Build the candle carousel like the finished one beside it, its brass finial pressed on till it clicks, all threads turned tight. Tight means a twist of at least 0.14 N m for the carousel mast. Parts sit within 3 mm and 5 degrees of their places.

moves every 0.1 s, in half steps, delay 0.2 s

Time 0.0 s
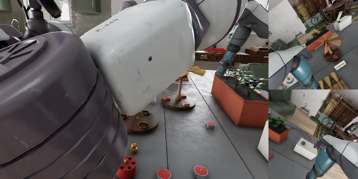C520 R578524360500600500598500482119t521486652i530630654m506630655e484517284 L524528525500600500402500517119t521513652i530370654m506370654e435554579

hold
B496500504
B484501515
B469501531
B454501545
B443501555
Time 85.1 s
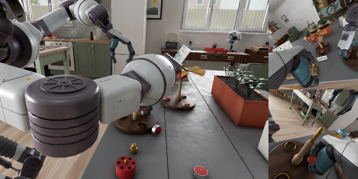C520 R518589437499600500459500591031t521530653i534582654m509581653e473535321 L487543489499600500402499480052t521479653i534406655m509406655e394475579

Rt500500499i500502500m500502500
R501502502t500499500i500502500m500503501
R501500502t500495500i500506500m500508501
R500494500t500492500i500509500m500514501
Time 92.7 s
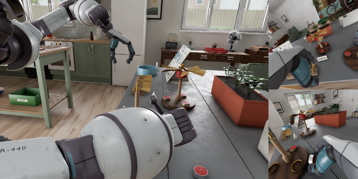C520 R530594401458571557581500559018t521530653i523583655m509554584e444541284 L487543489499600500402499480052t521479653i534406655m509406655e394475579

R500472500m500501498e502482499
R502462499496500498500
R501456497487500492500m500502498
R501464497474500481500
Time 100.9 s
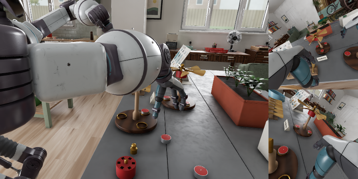C520 R539577411500600500580500560119t521486652i533627655m509631655e458513297 L487543489499600500402499480052t521479653i534406655m509406655e394475579

R482550414501520502500t500513500i500491500m500490500e454520451
R490536452500512500500t500510500i500491500m500489500e474510474
R497512485t500510500i500490500m500489500e488500489
Rt500510500i500489500m500489500e501500502
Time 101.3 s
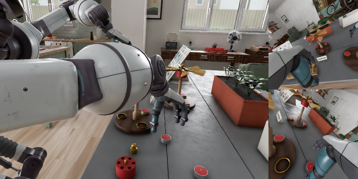C520 R536585393499600501588500547102t521499653i533620655m509623655e448517286 L487543489499600500402499480052t521479653i534406655m509406655e394476579

R500502500498500501500t500511500i500490500m500489500
Rt500510500i500490500m500489500
R500500500t500503500i500490500m500489500
Rt500502500i500496500m500495500
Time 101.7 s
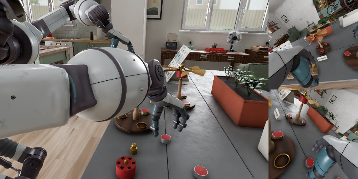C520 R536587392500600500589500546076t521511653i533607655m509610655e447517285 L487543489499600500402499480052t521479653i534406655m509406655e394475579

Rt500502500i500496500m500495500
Rm500497500
Rt500500499i500499500m500499500
R500502500t500504499i500496499m500497499
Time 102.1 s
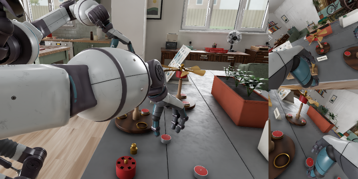C520 R536587392500600500589500546063t521516653i533599655m509600655e447517285 L487543489499600500402499480052t521479653i534406655m509406655e394475579

R500518500t500502500i500497500m500497500
R500534500t500505501i500495500m500495500
R500538500i500496500m500496500
R500528500t500504500i500495500m500495500
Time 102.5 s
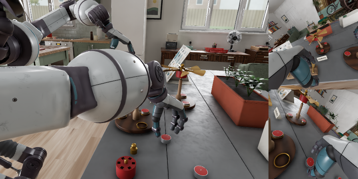C520 R535589392500600500589500546055t522520653i533595655m509596654e447518285 L487543489499600500402499480052t521479653i534406655m509406655e394475579

R500514500t500504500i500495500m500495500
Rt500505500i500495500m500495500
Ri500495500m500495500
R500500500t500505500i500495500m500495500
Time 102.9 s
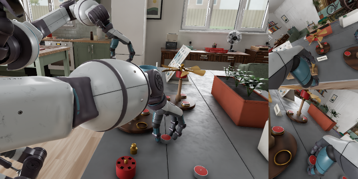C520 R536594392500600500589500546045t522524653i533589655m509590654e448521285 L487543489499600500402499480052t521479653i534406655m509406655e394475579

Rt500505500i500495500m500495500
Rt500505500i500495500m500495500
Rt499505500i500495500m500495500
Rt500501500i500499500m501500500
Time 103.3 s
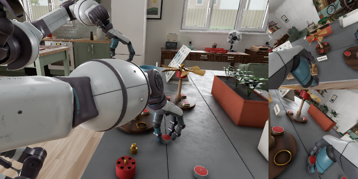C520 R536594392500600500589500546035t522529654i533584655m509585654e448520285 L487543489499600500402499480052t521479653i534406655m509406655e394475579

Rt500506498i500498499m500499499
R498490501t501511497i500496498m500497498
R495466503500498500500t501513497i499494498m500495498e495480496
R481444515500492500500
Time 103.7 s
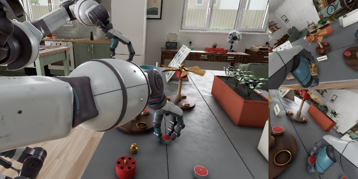C520 R536594392500600500589500546032t522531653i534582655m509583654e448520285 L487543489499600500402499480052t521479653i534406655m509406655e394475579

R457438533500482500500m500495499
R433454551500476500500
R419476562500474500500
R419500562501474502500e505496504
